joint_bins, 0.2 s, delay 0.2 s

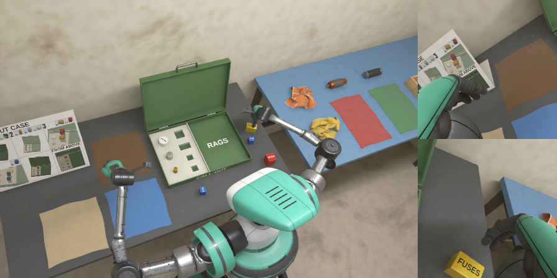R joints 85 73 -78 103 -128 78 -108, 548 -410 93, -1 1 -100, 77 -63 -1, 52, tips 15 13 124, 24 80 126, 6 80 125, -10 40 66, -21 39 60. L joints 100 82 -62 110 83 -85 28, 481 363 284, 0 -1 -100, -100 0 0, 96, tips 15 12 123, 21 -106 124, 4 -106 125, -13 -107 122, -28 -104 102. Torso joints 238. Base. Camera -191 549 1637, 41 -37 -83, -53 -84 12

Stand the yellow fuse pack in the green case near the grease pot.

128 128 128 128 128 128 128 138 128 128 128 128 128 128 128 128 128 128 128 128 128 128 128 128 128 128 128 128 128 128 255 128 128 128 128 128 128 128 128 128 128 128 128 128 128 128 128 128 128 128
